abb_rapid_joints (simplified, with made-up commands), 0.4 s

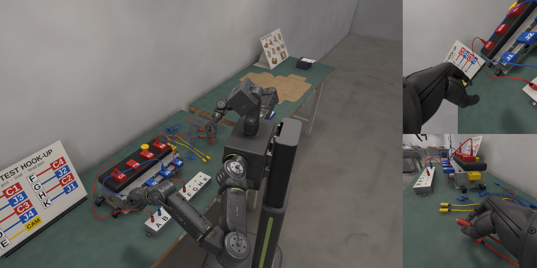R joints 88 98 -110 110 139 -56 -39, 336 -333 71, -36 48 -80, 79 61 2, 4, tips 14 27 104, 14 50 105, 6 38 53, -9 36 47, -18 35 43. L joints 114 116 -92 131 85 -60 -2, 380 427 236, 30 11 -95, -92 29 -26, 14, tips 12 -21 104, 13 -59 105, 5 -36 62, -8 -34 56, -18 -33 50. Torso joints 656. Base. Camera -135 1075 1137, 29 -76 -58, -93 -36 1
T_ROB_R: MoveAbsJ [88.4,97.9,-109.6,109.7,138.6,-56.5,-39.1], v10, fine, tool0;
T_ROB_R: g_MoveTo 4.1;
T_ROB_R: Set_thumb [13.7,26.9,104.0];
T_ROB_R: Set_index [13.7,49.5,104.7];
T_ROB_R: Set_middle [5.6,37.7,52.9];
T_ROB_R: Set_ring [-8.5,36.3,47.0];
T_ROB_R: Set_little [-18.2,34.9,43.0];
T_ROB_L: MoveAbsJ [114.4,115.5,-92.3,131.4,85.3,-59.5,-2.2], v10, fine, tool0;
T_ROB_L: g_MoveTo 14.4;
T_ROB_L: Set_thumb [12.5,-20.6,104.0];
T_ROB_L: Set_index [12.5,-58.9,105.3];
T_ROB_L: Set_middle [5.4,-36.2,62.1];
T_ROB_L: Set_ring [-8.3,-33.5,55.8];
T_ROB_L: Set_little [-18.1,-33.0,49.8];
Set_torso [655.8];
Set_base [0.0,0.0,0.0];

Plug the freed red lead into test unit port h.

T_ROB_R: MoveAbsJ [93.3,98.9,-100.4,116.2,137.3,-65.4,-41.4], v200, fine, tool0;
T_ROB_R: g_MoveTo 0.0;
T_ROB_R: Set_thumb [14.7,38.0,100.0];
T_ROB_R: Set_index [14.6,38.5,100.7];
T_ROB_R: Set_middle [5.6,37.5,53.4];
T_ROB_R: Set_ring [-9.0,35.8,46.5];
T_ROB_R: Set_little [-17.7,34.1,43.5];
T_ROB_L: Set_thumb [11.8,-20.2,104.0];
T_ROB_L: Set_index [12.8,-59.1,105.3];
T_ROB_L: Set_middle [5.4,-36.4,62.0];
T_ROB_L: Set_ring [-8.3,-33.4,55.8];
T_ROB_L: Set_little [-18.1,-33.1,49.3];
Set_base [0.0,-0.2,0.0];
